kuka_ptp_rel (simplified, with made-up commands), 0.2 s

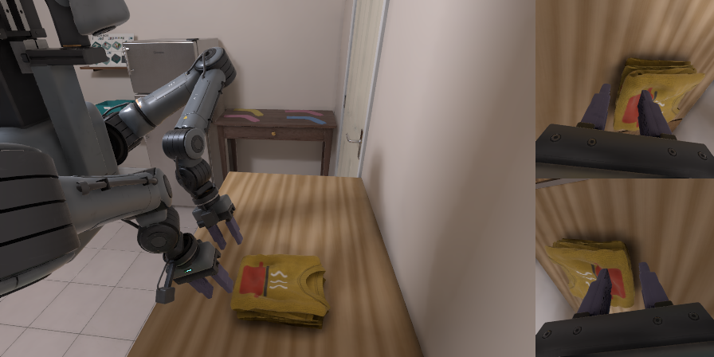R joints 122 27 -117 141 -60 -16 108, 376 -88 117, 40 15 -91, -92 1 -40, 41. L joints 123 22 -117 139 -60 -15 110, 377 68 117, 40 -14 -91, 92 -2 40, 41. Torso joints 491. Base. Camera 514 -516 624, -5 88 -47, 100 5 -2

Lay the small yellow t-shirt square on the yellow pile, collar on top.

R: PTP_REL {A1 2.98, A2 3.05, A3 2.33, A4 -2.35, A5 -0.52, A6 11.68, A7 -3.46}
R: GRIP(43.4)
L: PTP_REL {A1 3.41, A2 3.44, A3 1.57, A4 -2.17, A5 0.42, A6 11.40, A7 -3.49}
L: GRIP(43.3)
SET_torso({t1 -1.2})
